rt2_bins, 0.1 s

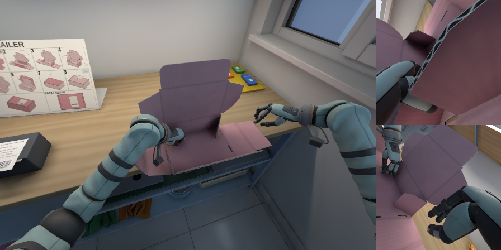R 537 -312 920, 33 34 -88, 60 65 47, 10, tips 9 27 103, 20 48 107, 3 52 106. L 556 -16 815, 30 8 -95, -42 91 -5, 0, tips 16 -35 102, 18 -45 103, 4 -42 101. Base. Head -7 33. Camera 194 -11 1284, 69 -10 -72, -12 -99 3

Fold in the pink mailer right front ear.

0 113 125 124 129 127 117 200 128 127 128 128 128 128 128 129 128 128 128 128 128 128 128 254 128 128 128 128 128 128 128 128 128 128 128 128 128 128
